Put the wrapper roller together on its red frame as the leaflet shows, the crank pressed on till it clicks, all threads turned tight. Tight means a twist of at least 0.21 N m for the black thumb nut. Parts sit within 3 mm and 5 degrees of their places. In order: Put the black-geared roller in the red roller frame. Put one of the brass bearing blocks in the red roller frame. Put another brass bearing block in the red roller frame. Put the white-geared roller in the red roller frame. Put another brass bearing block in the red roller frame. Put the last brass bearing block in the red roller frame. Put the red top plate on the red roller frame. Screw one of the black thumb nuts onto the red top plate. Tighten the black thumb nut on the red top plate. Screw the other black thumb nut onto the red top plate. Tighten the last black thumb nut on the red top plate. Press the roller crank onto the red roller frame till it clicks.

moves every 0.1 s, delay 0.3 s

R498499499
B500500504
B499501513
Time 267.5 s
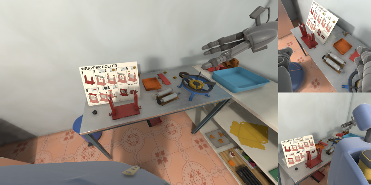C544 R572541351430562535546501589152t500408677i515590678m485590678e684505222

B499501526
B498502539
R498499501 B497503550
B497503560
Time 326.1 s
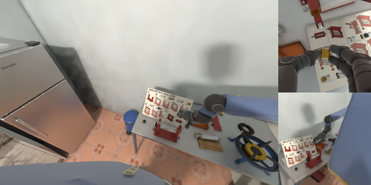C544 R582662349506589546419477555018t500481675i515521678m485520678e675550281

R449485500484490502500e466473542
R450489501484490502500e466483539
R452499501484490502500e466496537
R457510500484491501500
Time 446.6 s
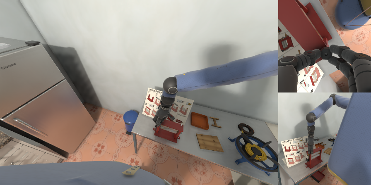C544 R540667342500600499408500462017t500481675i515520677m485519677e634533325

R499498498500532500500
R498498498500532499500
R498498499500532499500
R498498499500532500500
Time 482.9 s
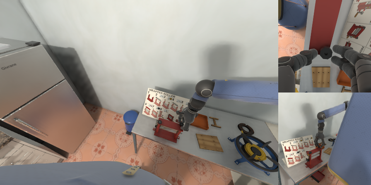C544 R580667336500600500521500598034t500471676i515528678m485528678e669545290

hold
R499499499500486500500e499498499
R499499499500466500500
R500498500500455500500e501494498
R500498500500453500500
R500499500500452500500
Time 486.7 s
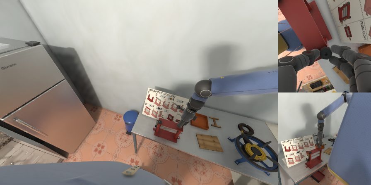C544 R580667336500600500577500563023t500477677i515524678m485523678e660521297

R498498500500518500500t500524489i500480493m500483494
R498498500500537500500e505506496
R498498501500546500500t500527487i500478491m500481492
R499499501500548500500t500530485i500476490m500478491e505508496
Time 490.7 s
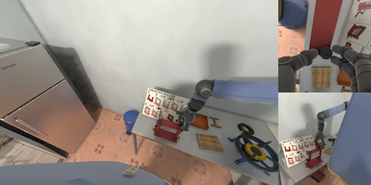C544 R580667336500600500520500598034t500472676i515528678m485528678e669544290

R500499499500452500500
R499498500500452500500e499494500
R499498501500452500500
R500498501500453500500e501495498
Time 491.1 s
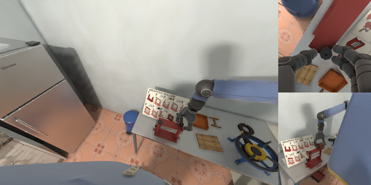C544 R581667336500600500463500593035t500471677i515528678m485528678e669542290

R500499500500452500500
R499499500500452500500e499494500
R498499500500453500500
R498498501500453500500e498494501
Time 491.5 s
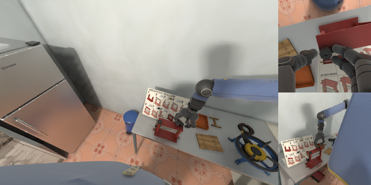C544 R581667336500600499415500552035t500471677i515528678m485528678e668540291

R498498501500452500500
R498498501500452500500e501494499
R498499500500452500500
R498499500500452500500e500494500
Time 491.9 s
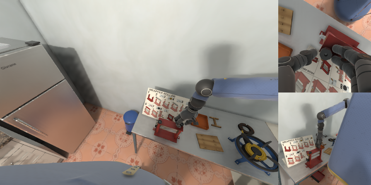C544 R581667337500600499401500483035t500471677i515528678m485528678e667537292

R497499500500452500500
R497498500500453500500e498494501
R497499499500453500500
R498498500500453501500e499494499
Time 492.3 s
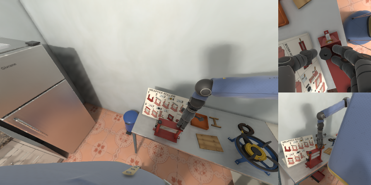C544 R581667337500600499439500421035t500471677i515528678m485528678e666534293

R498498500500452501500
R497499499500452500500e499494501
R497500498500452500500
R497498499500453500500e499493500
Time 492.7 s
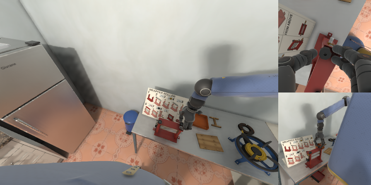C544 R580666338500600499515499401035t500471677i515528678m485528678e664530294

R498498499500453500500
R498498498500452500500e500493499
R498499497500452501500
R498499498500453501500e499493499
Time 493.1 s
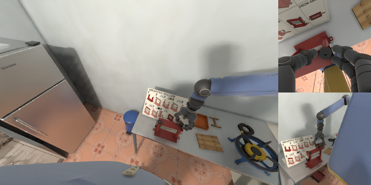C544 R580667337500600499577499436035t500471677i515528678m485528678e662527296

R499499498500453500500
R499498499500452500500t500509500i500492500m500491500
R499499499500453500500t500504499i500498499m500497499e498494500
R499499498500460500500t500502500i500499500m500498500
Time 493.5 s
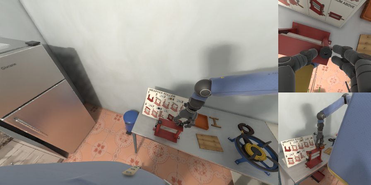C544 R580667337500600499600500495035t500471677i515528678m485528678e661524296

R499499499500478500500t500505500i500495500m500495500
Rt500504500i500496500m500496500
Rt500505500m500495500
Rt500507497i500496498m500495498
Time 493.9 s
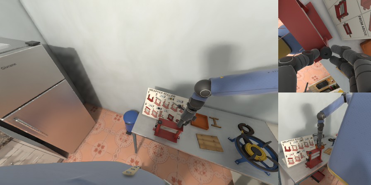C544 R580667336500600499581500559026t500476676i515525678m485524678e660521297

R498499499500507500500t500519492i500486495m500486495
R498499500500525500500t500530485i500477491m500477490
R498498501500541500500t500532484i500475490m500476490e505507496
R499498501500547500500t500531484i500475490m500476490
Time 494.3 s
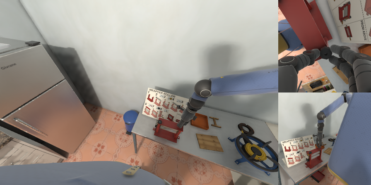C544 R580667336500600499578500562021t500478677i515522678m485521678e660521297

R499498501500547499500
R499498501500547499500e505507497
R499498501500546499500m500478491
R500498500500546499500
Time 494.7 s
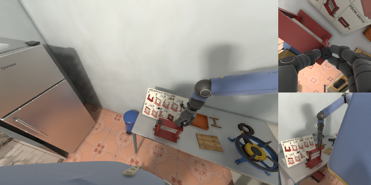C544 R580667337500600499599501517017t500480676i515521677m485519677e661524296

R500498500500547500500e506508494
R500498500501548500500
R501498500500548499500
R501498499500548499500e504508496
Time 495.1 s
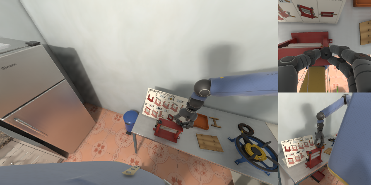C544 R580667337500600499581500441017t500480676i515520677m485519677e663528295

R501498499500547499500
R501498499500547499500e504507496
R501498498500547500500
R501498498500547500500e504508495
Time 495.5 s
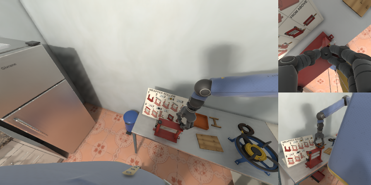C544 R580667338500600500529500404017t500480676i515520677m485519677e664530295

R501498497500546499500
R500499497500546499500
R500499497500547500500e504507495
R500498497500547500500
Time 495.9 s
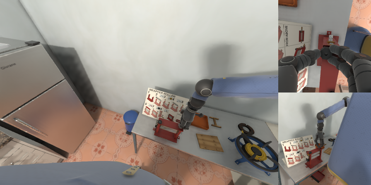C544 R580667338499600500460500409017t500480676i515520677m485519677e666533293

R499498496499547499500
R499498496499546499500e503508497
R499498497500543500500e504505495
R498498496500538500500
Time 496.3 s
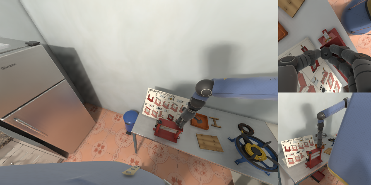C544 R581667337500600500406500465017t500480676i515520677m485519677e667537292

R498498497500534499500
R498498497500532499500
R498498497500531500500e501504497
R498498497500532500500
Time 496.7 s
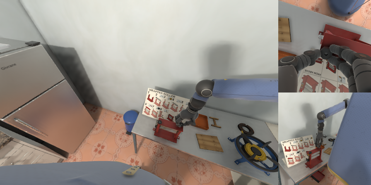C544 R581668337500600500402500520017t500480676i515520677m485519677e668539291

R498498498500532500500
R498498498499532500500
R498498498499528499500e502502499
R499499500500496500500m500475490
